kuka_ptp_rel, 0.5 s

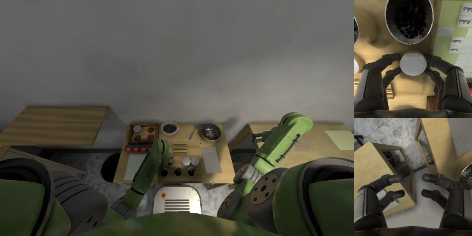R joints 46 -10 56 68 117 151 7, 367 -494 189, 0 0 -100, 43 90 0, 34, tips 18 -25 131, 18 25 131, -18 25 130, -18 -25 130. L joints -25 -23 21 98 140 118 75, 326 84 23, 0 0 -100, 1 100 0, 52, tips 18 34 147, 18 -34 147, -18 -34 147, -18 34 147. Torso joints 769. Base. Head 0 55. Camera 104 -2 855, 57 0 -82, 0 -100 0

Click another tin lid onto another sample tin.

R: GRIP(34.2)
L: GRIP(27.0)
L: SET_thumb({thumb_x 0.0, thumb_y -19.7, thumb_z -5.7})
L: SET_index({index_x 0.0, index_y 26.7, index_z -7.7})
L: SET_middle({middle_x 0.0, middle_y 25.9, middle_z -7.7})
L: SET_ring({ring_x 0.0, ring_y -26.2, ring_z -7.7})
